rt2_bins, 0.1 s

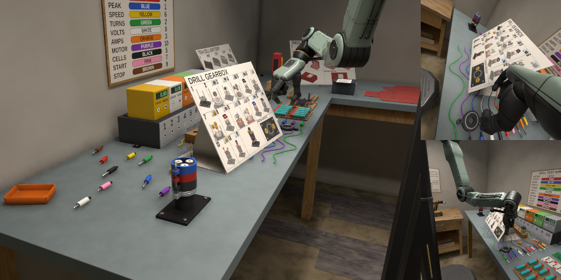R 321 -377 118, 3 -1 -100, 70 71 1, 35, tips 21 19 135, 21 93 137, 8 52 90, -13 48 80. Base. Camera 226 1009 443, 26 -91 -34, -96 -28 1

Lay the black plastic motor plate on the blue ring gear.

0 125 122 115 128 129 134 177 128 128 128 128 128 128 128 128 128 128 128 128 128 128 128
